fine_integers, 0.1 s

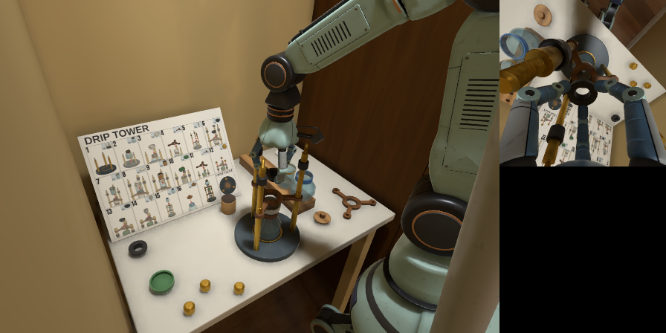R 318 6 230, 0 -1 -100, 21 98 -1, 42, tips 0 -30 146, 25 14 146, -25 15 146. Base. Camera 15 539 659, 48 -67 -56, -80 -60 4
31756,593,23045,-3244,-31209,142,4238,0,-2956,14618,2488,1397,14587,-2536,1502,14601,0,0,0

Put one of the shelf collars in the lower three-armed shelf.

31907,1082,19144,-5144,-30965,4,2788,0,-2031,14338,1463,740,14188,-1383,754,14152,-8,3,-1
